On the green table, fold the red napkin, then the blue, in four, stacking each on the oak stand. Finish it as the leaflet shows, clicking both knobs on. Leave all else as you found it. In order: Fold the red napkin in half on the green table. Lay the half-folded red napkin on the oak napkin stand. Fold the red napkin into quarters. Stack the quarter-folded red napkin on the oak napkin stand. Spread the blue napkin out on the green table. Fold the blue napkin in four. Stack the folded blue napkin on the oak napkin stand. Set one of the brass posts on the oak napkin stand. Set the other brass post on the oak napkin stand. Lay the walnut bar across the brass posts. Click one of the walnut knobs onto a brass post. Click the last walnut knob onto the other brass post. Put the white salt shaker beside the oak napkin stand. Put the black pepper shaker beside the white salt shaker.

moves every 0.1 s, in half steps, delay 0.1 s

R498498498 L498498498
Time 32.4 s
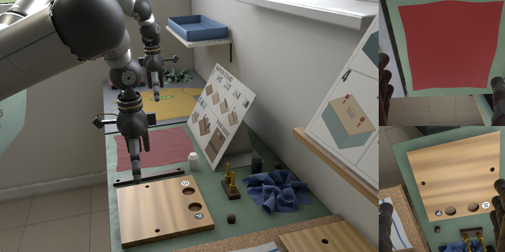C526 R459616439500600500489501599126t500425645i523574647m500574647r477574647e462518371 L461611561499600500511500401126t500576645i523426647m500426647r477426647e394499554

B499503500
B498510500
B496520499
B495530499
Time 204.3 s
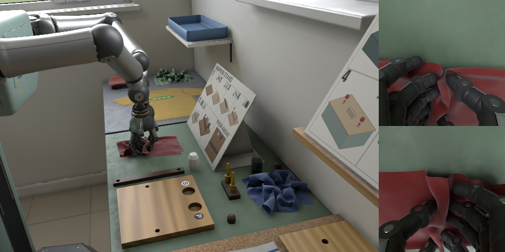C526 R447662541498600507401499484011t500485645i523522646m500514647r477511647e440546476 L445662563500600493599501517008t500514645i523467646m500488647r477491647e412556623

R501506496t500506500i500496501m500493500r500495500 Lt500495500m500506500r500506500
Rt500506500i500496501m500493499r500495500 Lt500495500m500506500r500506499
Rt500506500i500496501m500493499r500494500 L498506500t500498499m500502499r500503499
Rt500506500i500496501m500497499r500494500 L498506500t500494497i500504499m500505498r500505498
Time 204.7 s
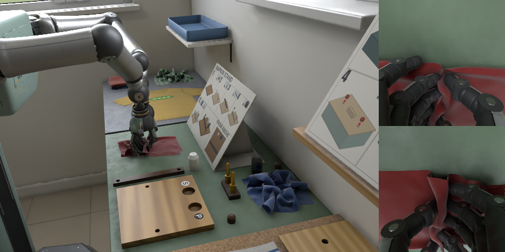C526 R447662541498600507401499484002t500490646i523517646m500509648r477506647e440546476 L445662563500600493599501517002t500512646i523467647m500492648r477496648e412556623

Rt500502499i500495500r500495499 Lt500489495i500506499m500507497r500507497
Ri500495500 Lt500487494i500507499m500508497r500508496
R499506496i500495500
Ri500495500
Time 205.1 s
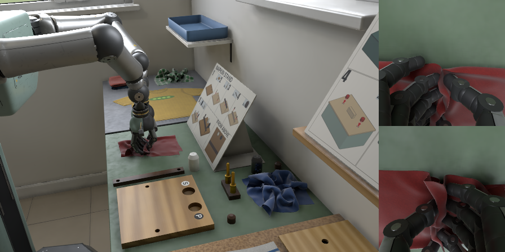C526 R447662541498600507401499484001t500490646i523513646m500509648r477504648e440546476 L445662563500600493599501517001t500511645i523471646m500492647r477497647e411556623

Rt500502499i500495500
Ri500498500
Rt500507497m500496498r500495498
Rt500511495i500498499m500494497r500493497
Rt500514494i500496498m500492497r500492496
hold
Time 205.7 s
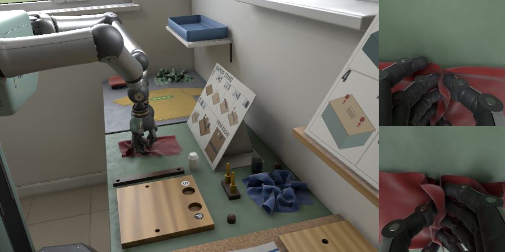C526 R447662541498600507401499484001t500490646i523509646m500509647r477502647e440546476 L445662563501600493599501517001t500510645i523474646m500492647r477498647e411556624

R499490494 L498492500
R499472494 L498472500500500500500
R501448494 L498448500
R497428494 L496428501
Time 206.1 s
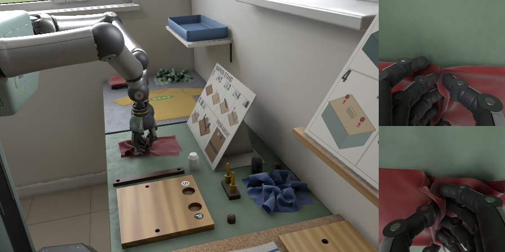C526 R447660541498600507401499484000t500492645i523507645m500510648r477500646e440544475 L445660563501600493599501517000t500509644i523474646m500491648r477498647e411555624

R497412494 L496410501
R499402494500500500500 L498400500500500500500e487446512
R503394490502500500500 L499394496e490424503
R506396483 L502394488498500500500e493416493
